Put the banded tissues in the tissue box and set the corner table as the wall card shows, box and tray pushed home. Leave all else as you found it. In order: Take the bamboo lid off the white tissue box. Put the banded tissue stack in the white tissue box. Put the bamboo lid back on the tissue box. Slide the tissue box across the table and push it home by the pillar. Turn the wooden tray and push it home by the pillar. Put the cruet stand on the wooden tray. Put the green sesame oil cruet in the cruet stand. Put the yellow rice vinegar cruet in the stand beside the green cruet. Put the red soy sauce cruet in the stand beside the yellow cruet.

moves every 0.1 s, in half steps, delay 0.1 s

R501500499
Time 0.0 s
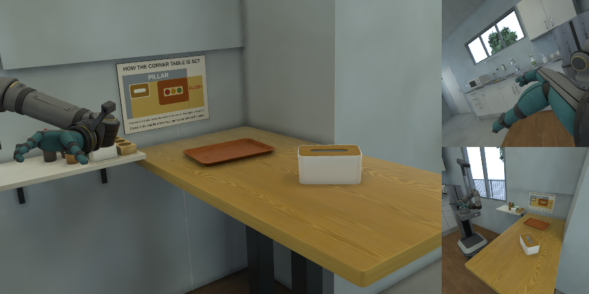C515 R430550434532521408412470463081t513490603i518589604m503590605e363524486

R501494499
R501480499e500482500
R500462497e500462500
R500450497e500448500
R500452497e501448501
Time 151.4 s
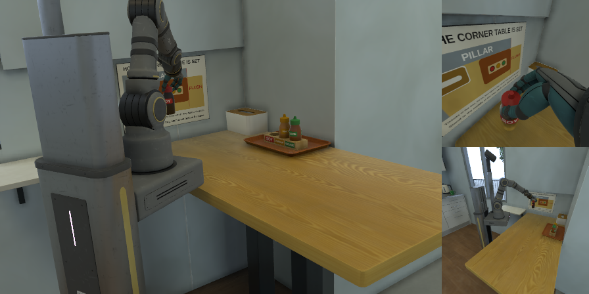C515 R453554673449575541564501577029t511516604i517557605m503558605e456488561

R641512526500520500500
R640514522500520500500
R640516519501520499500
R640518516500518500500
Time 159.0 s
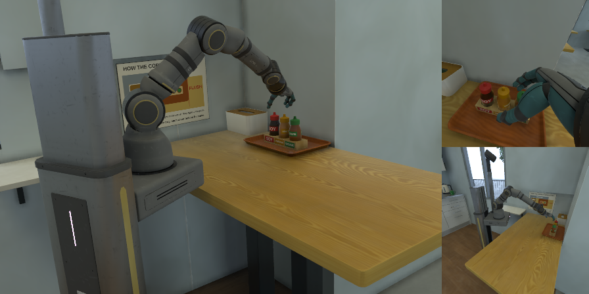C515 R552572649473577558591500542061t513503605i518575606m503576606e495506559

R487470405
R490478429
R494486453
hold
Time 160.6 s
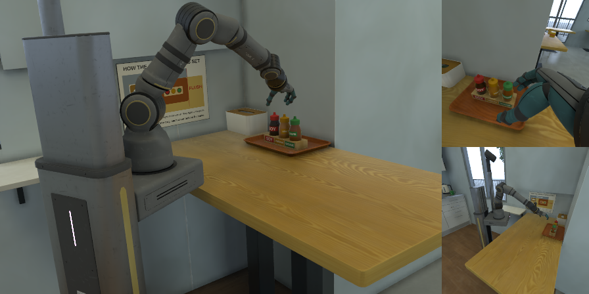C515 R549567632473577557590500543061t513503605i518575606m503576606e489498543

hold
hold
hold
hold
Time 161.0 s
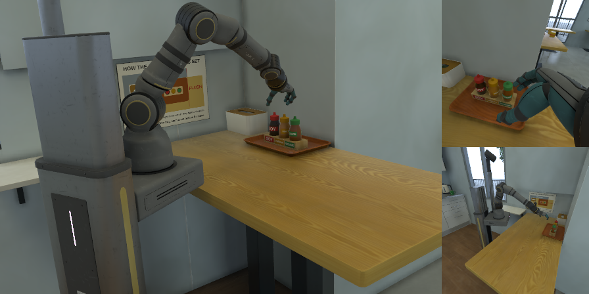C515 R549567632473577557590500543061t513503605i518575606m503576606e489498543

done
